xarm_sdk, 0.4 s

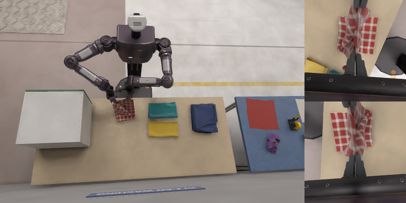R 418 -187 1058, 18 18 -97, 94 24 22, 2. L 387 -73 1060, 26 -14 -96, -94 -25 -22, 2. Base. Camera 987 -37 2686, -33 11 -94, 4 99 10
right.set_servo_cartesian([417.6, -187.1, 1058.3, 166.9, -7.0, 106.2])
right.set_gripper_position(18)
left.set_servo_cartesian([387.3, -73.4, 1060.0, -166.9, -11.2, -78.0])
left.set_gripper_position(18)
base.move(0.0, 0.0, 0.0)

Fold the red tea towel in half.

right.set_servo_cartesian([429.2, -174.1, 1140.2, 169.6, -9.8, 105.1])
right.set_gripper_position(2)
left.set_servo_cartesian([400.9, -61.2, 1144.7, -169.9, -8.6, -78.5])
left.set_gripper_position(0)
base.move(0.0, -0.1, 0.0)
